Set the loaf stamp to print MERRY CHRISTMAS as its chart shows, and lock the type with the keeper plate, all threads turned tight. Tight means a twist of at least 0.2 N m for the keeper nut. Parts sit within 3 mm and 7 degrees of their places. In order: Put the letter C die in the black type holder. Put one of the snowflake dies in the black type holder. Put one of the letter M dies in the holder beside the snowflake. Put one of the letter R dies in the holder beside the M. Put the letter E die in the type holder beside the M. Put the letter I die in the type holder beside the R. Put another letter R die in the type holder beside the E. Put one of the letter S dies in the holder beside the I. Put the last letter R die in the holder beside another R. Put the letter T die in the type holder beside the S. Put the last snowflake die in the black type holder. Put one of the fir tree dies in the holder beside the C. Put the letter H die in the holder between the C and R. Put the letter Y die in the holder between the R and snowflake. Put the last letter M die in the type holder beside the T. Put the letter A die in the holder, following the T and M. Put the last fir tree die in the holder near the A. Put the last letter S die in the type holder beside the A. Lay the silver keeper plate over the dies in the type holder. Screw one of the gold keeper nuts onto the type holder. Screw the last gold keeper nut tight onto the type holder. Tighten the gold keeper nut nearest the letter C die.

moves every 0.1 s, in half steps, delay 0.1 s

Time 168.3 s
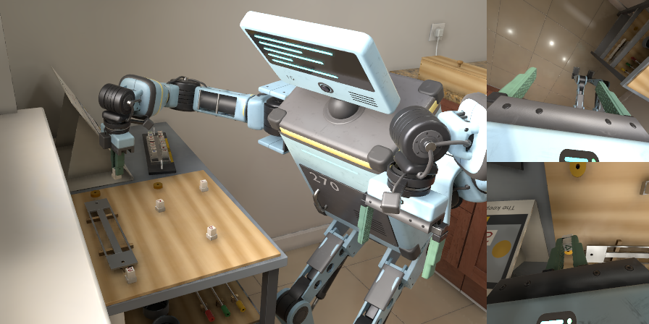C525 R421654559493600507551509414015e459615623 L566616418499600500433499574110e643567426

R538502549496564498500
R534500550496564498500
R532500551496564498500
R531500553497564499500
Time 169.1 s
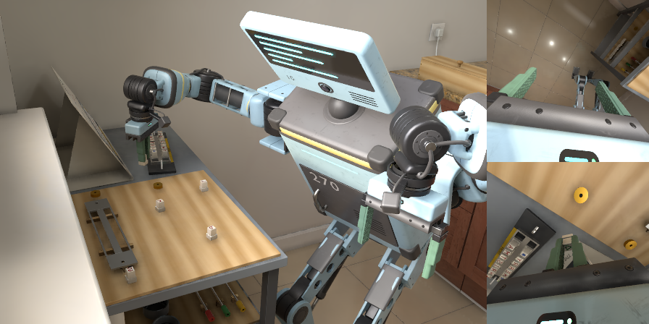C525 R434654583500600505457504410015e476613643 L566616418499600500433499574110e643567426

R513500558497562502500
R511500559498564501500e546498535
R509500558498564501500e543506530
R504500559498562501500
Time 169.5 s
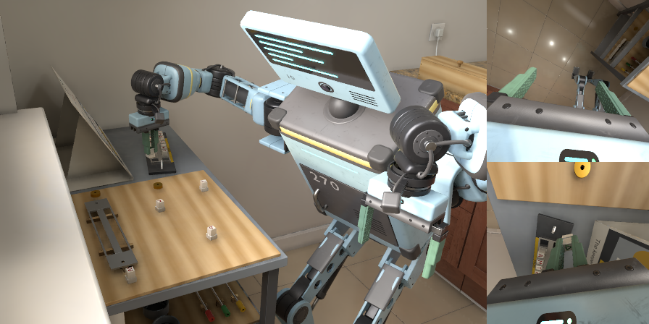C525 R436654595500600503420502440015e486613651 L566616418499600500433499574110e643566426

R503502557498558501500
R501508547499546503500
R500516533499534503500
R499526517500518500500
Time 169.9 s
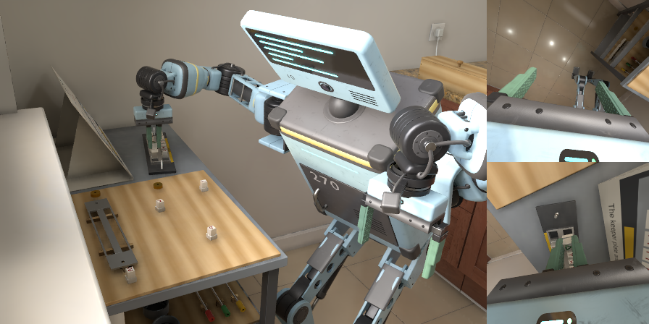C525 R436656605499600502404500472015e494612655 L566616418499600500433499574110e643566426

R499530506500506500500
R500524500
R500514500
R500506500500500500500
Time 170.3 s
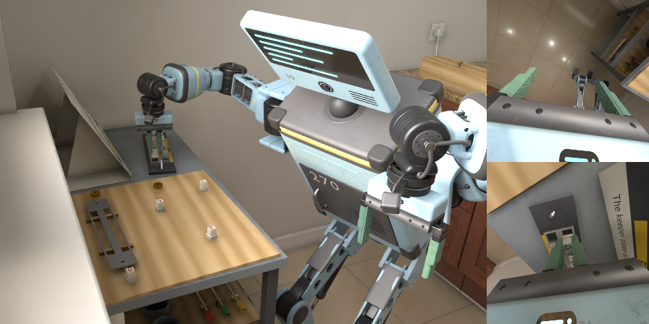C525 R436661606499600502403500475015e495611656 L566616418499600500433499574110e643566426

hold
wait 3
R499500498
hold
hold
